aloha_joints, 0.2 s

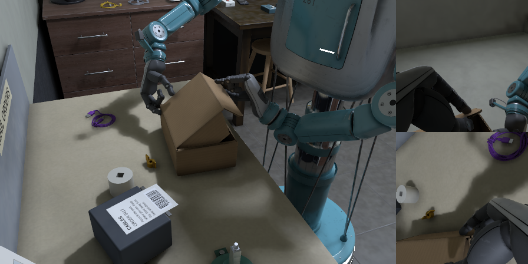R joints 34 45 -45 84 92 -49 79, 502 -173 94, 0 98 -21, 52 -18 -84, 32, tips 15 15 125, 15 80 126, 6 44 74. L joints 36 16 -96 75 -122 -67 159, 371 -97 139, 58 -81 -7, -8 3 -100, 0, tips 10 -36 124, 17 -56 127, 7 -45 62. Torso joints 380. Base. Camera 913 575 577, -47 -67 -57, -82 57 1
[0.622, 0.280, -1.676, 1.315, -2.135, -1.167, 2.769, 0.00, 0.010, -0.036, 0.124, 0.017, -0.056, 0.127, 0.007, -0.045, 0.062, 0.593, 0.786, -0.778, 1.458, 1.610, -0.848, 1.373, 0.33, 0.015, 0.015, 0.125, 0.015, 0.080, 0.126, 0.006, 0.044, 0.074, 0.380, 0.000, 0.000, 0.000]

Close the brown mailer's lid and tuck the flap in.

[0.618, 0.315, -1.661, 1.385, -2.053, -1.062, 2.756, 0.13, 0.013, -0.024, 0.124, 0.015, -0.068, 0.124, 0.007, -0.044, 0.067, 0.588, 0.788, -0.782, 1.463, 1.601, -0.843, 1.375, 0.33, 0.015, 0.015, 0.125, 0.014, 0.079, 0.125, 0.006, 0.044, 0.074, 0.380, 0.000, 0.000, 0.000]
